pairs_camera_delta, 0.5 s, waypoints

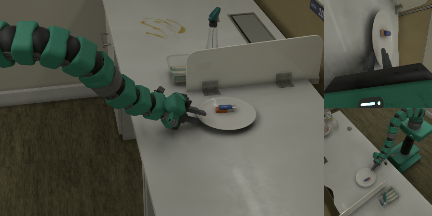R 125 29 1773, 83 20 52, 42 -84 -36, 20. Camera 1778, -1 -84 -55

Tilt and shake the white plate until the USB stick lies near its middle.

position x=+3 y=-1 z=+0 rotation rx=-0.1 ry=-0.1 rz=-0.3 grip=-20
